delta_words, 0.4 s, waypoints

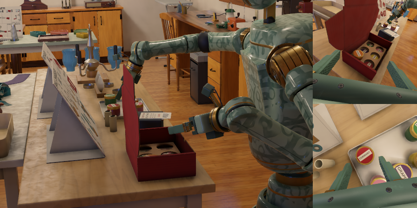R -167 536 2096, -47 88 4, 7 -1 100, 63. L 79 446 1376, -58 36 74, 79 1 61, 110. Base. Camera 630, -1 27 96, 100 3 0

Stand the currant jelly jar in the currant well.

R left 27 down 51 away 2 open 7 L right 0
